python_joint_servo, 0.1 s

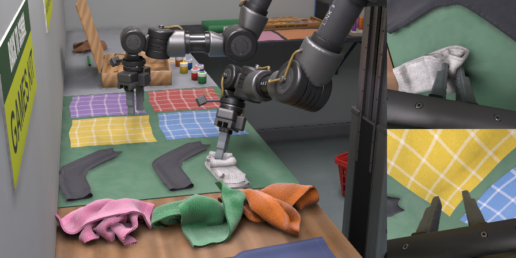R joints 20 2 6 79 -4 -99 38, 539 -303 883, 1 0 -100, -65 -76 0, 36. L joints 23 -4 -84 77 4 -100 47, 347 -26 823, 31 32 -89, -42 -80 -44, 14. Torso joints 931. Base. Camera 705 1404 1437, -18 -92 -34, -98 20 -1
right.servo_j([0.351, 0.027, 0.108, 1.382, -0.067, -1.727, 0.657])
right.gripper.move(0.036)
left.servo_j([0.393, -0.065, -1.464, 1.343, 0.065, -1.741, 0.818])
left.gripper.move(0.014)
torso.move(0.931)
base.move(0.000, 0.000, 0.000)

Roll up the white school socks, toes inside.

left.servo_j([0.393, -0.061, -1.461, 1.346, 0.064, -1.741, 0.816])
left.gripper.move(0.008)
base.move(0.000, 0.000, -0.001)
